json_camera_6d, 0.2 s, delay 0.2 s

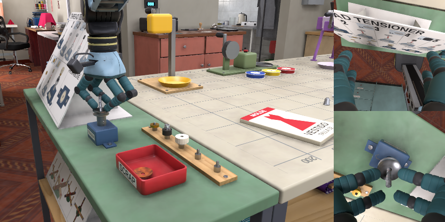R -132 1 669, 0 95 32, -86 -16 49, 21, tips 18 -19 109, 19 19 109, -19 14 106, -19 -14 106. L -281 -337 829, 0 95 31, 63 24 -73, 112, tips 19 66 131, 19 -66 131, -19 -66 131, -19 66 131. Camera 272, 0 -95 -32
{"right": {"position": [-0.132, 0.001, 0.669], "rotation": [-0.515, 0.270, -0.814, -0.857, -0.163, 0.488], "gripper": 0.021, "thumb": [0.018, -0.019, 0.109], "index": [0.019, 0.019, 0.109], "middle": [-0.019, 0.014, 0.106], "ring": [-0.019, -0.014, 0.106]}, "left": {"position": [-0.281, -0.337, 0.829], "rotation": [0.774, -0.195, 0.603, 0.633, 0.244, -0.734], "gripper": 0.112, "thumb": [0.019, 0.066, 0.131], "index": [0.019, -0.066, 0.131], "middle": [-0.019, -0.066, 0.131], "ring": [-0.019, 0.066, 0.131]}}

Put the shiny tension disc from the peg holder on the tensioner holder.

{"right": {"position": [-0.132, 0.001, 0.670], "rotation": [-0.515, 0.271, -0.813, -0.857, -0.164, 0.488], "gripper": 0.033, "thumb": [0.018, -0.025, 0.109], "index": [0.019, 0.025, 0.109], "middle": [-0.019, 0.022, 0.107], "ring": [-0.019, -0.022, 0.107]}, "left": {"position": [-0.281, -0.337, 0.829], "rotation": [0.773, -0.196, 0.604, 0.635, 0.243, -0.734], "gripper": 0.112, "thumb": [0.019, 0.066, 0.131], "index": [0.019, -0.066, 0.131], "middle": [-0.019, -0.066, 0.131], "ring": [-0.019, 0.066, 0.131]}}
